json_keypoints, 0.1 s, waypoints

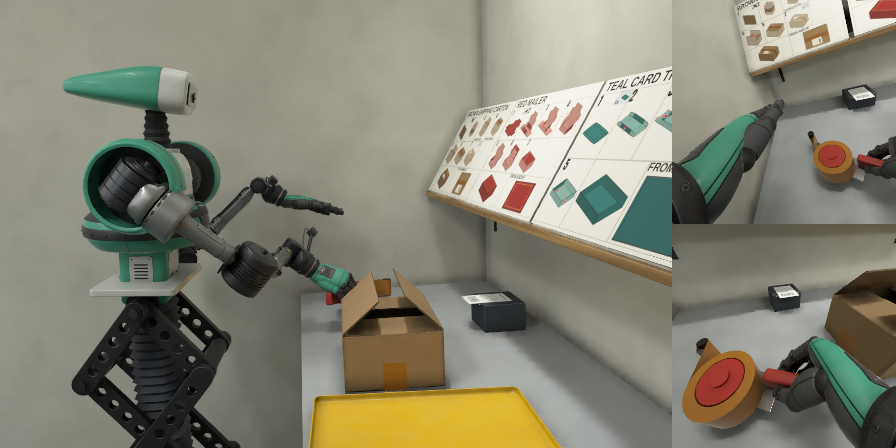R 460 204 79, 33 51 -79, 85 -53 1, 16, tips 13 29 125, 20 59 126, 4 61 125, -13 56 121, -27 55 109. L 375 368 254, 37 -23 -90, -89 -36 -27, 27, tips 55 -104 74, 26 -142 100, 4 -151 106, -18 -145 97, -40 -123 85. Base. Camera 418 -1352 503, 1 99 -14, 100 -2 -6
{"right": {"points": [420.9, 142.0, 174.6, 444.9, 213.2, 79.3, 475.7, 194.0, 79.7], "thumb": [13.4, 28.7, 124.6], "index": [20.3, 59.4, 126.1], "middle": [4.1, 60.6, 124.8], "ring": [-12.7, 56.0, 121.3], "little": [-27.2, 55.5, 108.8]}, "left": {"points": [330.9, 395.9, 362.1, 354.0, 359.2, 247.8, 396.0, 376.3, 260.5], "thumb": [55.1, -104.0, 74.2], "index": [26.2, -141.6, 99.5], "middle": [4.1, -150.6, 105.7], "ring": [-17.7, -144.8, 96.9], "little": [-39.8, -123.5, 84.8]}, "base": [0.0, 0.0, 0.000]}

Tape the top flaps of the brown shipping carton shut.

{"right": {"points": [420.6, 141.7, 208.8, 450.8, 209.9, 114.1, 469.4, 198.3, 114.2], "thumb": [18.8, 61.9, 110.9], "index": [20.1, 41.6, 118.9], "middle": [4.4, 53.4, 122.0], "ring": [-12.5, 54.9, 121.8], "little": [-27.5, 56.0, 109.4]}, "left": {"points": [331.2, 395.9, 361.8, 354.2, 359.2, 247.5, 396.5, 376.5, 260.2], "thumb": [55.1, -103.9, 74.3], "index": [26.4, -143.7, 96.2], "middle": [4.1, -153.4, 101.6], "ring": [-17.7, -145.2, 96.5], "little": [-39.9, -124.5, 84.0]}, "base": [-0.1, 0.1, 0.000]}
